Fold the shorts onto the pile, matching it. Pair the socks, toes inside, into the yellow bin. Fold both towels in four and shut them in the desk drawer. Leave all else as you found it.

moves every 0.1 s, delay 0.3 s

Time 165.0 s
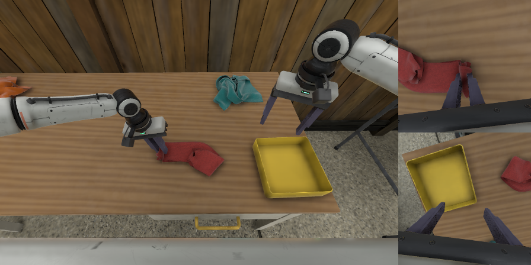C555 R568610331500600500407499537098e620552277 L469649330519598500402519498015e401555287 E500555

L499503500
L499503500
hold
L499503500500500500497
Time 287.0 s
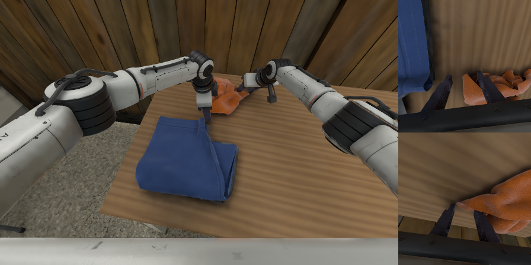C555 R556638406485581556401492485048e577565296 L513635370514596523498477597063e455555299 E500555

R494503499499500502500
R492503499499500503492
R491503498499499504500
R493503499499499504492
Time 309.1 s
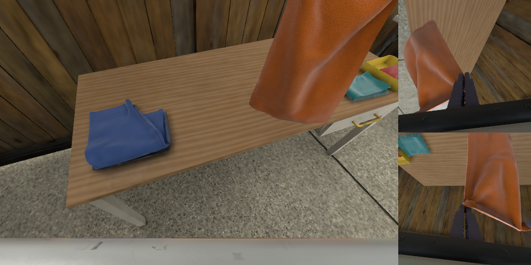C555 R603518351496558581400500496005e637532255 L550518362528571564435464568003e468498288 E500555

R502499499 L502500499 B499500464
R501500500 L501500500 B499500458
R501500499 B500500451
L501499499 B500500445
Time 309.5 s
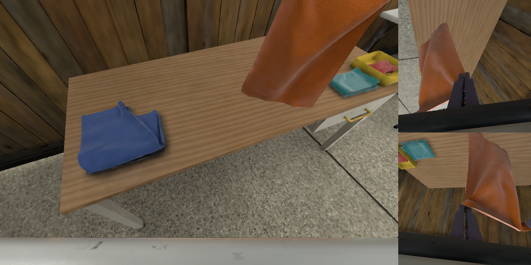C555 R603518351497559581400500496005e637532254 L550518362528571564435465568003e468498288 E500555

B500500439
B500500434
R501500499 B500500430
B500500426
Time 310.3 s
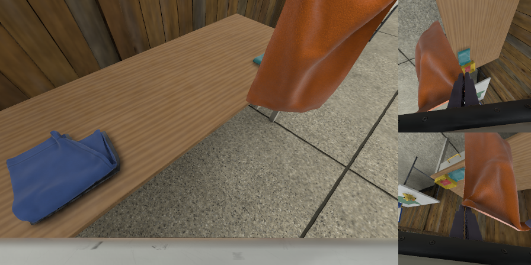C555 R604518351497558581400500496005e637532254 L551518361528571564435465568003e469498288 E500555

R500500500500501500500 B500500421
B500500422
B500500423
B500500426
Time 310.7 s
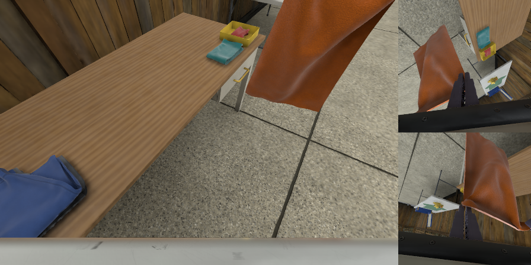C555 R604518351496558581400500496005e637532254 L551518362528571564435465568003e469498288 E500555

B500500430
B500500434
B500500439
B500500444
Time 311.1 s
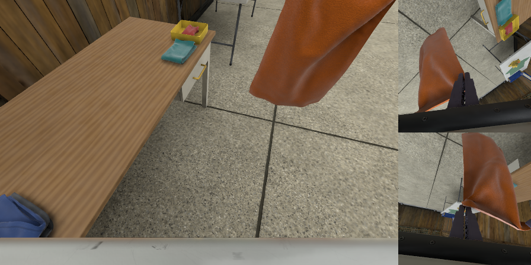C555 R604518351497558581400500496005e637532254 L551518362528571564435465568003e469498288 E500555

B500500451
B500500458
R499500501 B500500465
L499500500 B500500472
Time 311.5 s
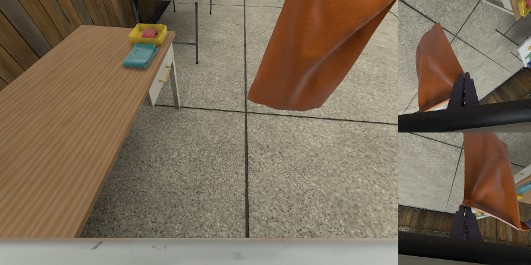C555 R604518351497558581400500496005e637532254 L551518362528571564435465568003e469498288 E500555

B500500480
R499499500 L499500501 B500500488
R498499501500500500500 L498500501 B501500495
R499500501 B504500500
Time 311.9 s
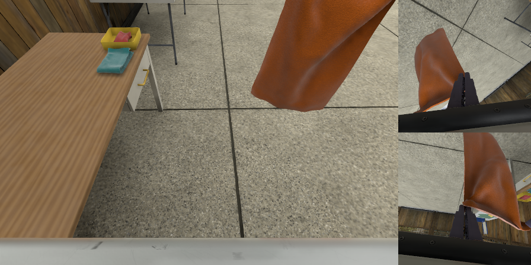C555 R604518351497558581400500496005e637532254 L550518361528571564435465568003e469498288 E500555

B510500501
B517500500
B524500499
B530500499
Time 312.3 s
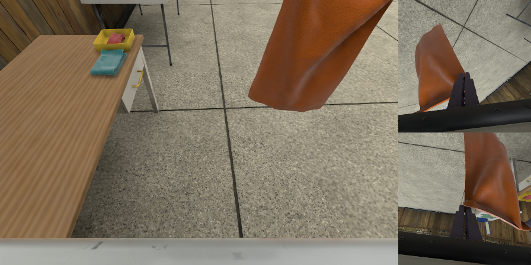C555 R603517351496558581400500496005e637532255 L550518362528571564435465567003e468498288 E500555

B536500500
B542500500
B547500500
B552500500
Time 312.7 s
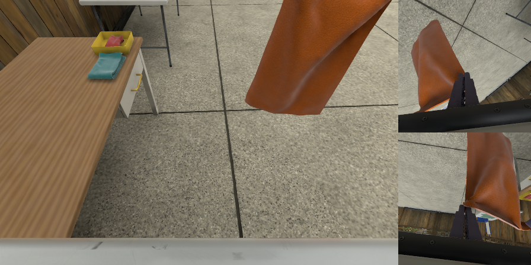C555 R603518351497558581400500496005e637532255 L550518362528571564435465568003e468498288 E500555

B556500499
B560500499
B563500500
B566500500
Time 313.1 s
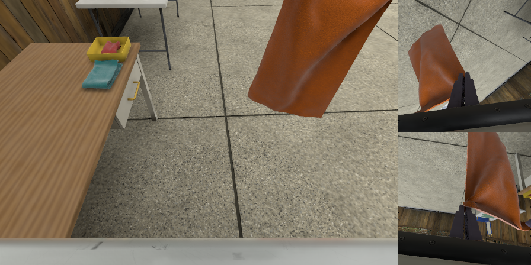C555 R603518351497558581400500496005e637532255 L550518362528571564435465568003e468498288 E500555

B568500499
B569500499
B570500500
B570500500
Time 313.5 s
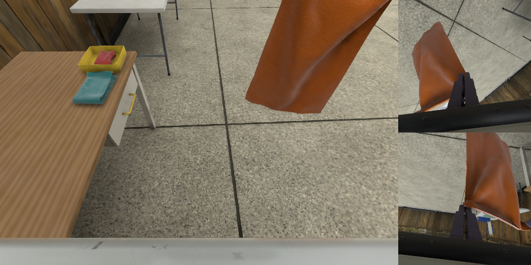C555 R603518351497558581400500496005e637532254 L550518362528571564435465568003e468498288 E500555

B570500500
B569500499
B568500499
B565500500
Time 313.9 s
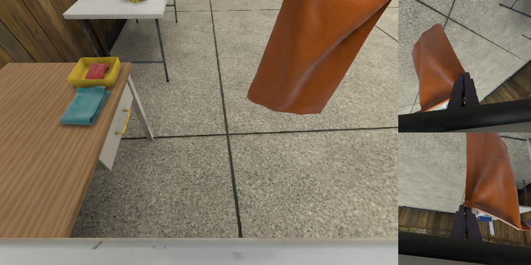C555 R603518351497558581400500496005e637532254 L550518362528571564435465568003e468498288 E500555

B562500500
B558500500
B554500500
B550500499
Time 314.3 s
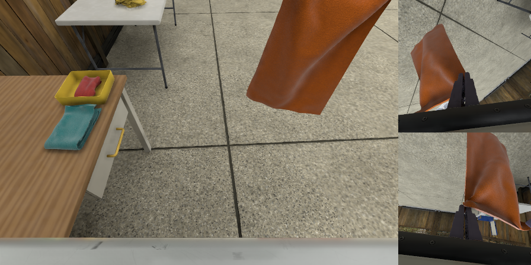C555 R603518351497559581400500496005e637532258 L550518362528571564435465568003e468498292 E500555

B545500499
B539500500
B533500500
B528500500
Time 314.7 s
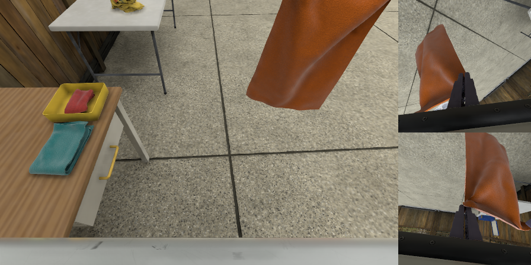C555 R603518351497559581400500496005e637532254 L550518362528571564435465568003e468498288 E500555

B521500500
B514500500
B508500500
B503500501
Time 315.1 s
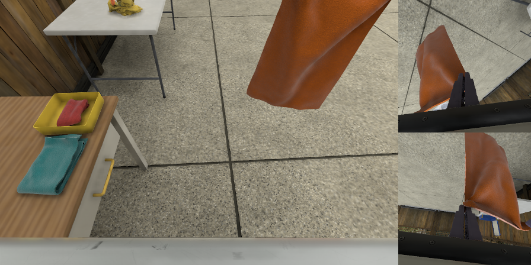C555 R603518351497559581400500496005e637532254 L550518362528571564435465568003e468498288 E500555

B501500505
B501500512
B503500519
B504500526
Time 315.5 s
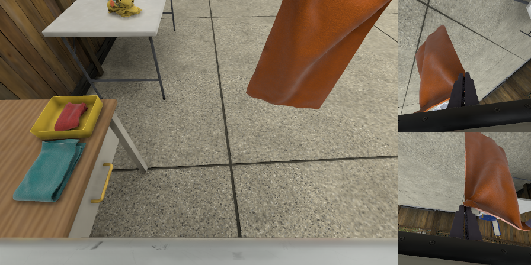C555 R603518351497559581400500496005e637532254 L550518362528571564435465568003e468498288 E500555

R499500501 L499500501 B505500532
B506500538
B507500543
R499500501 B507500549
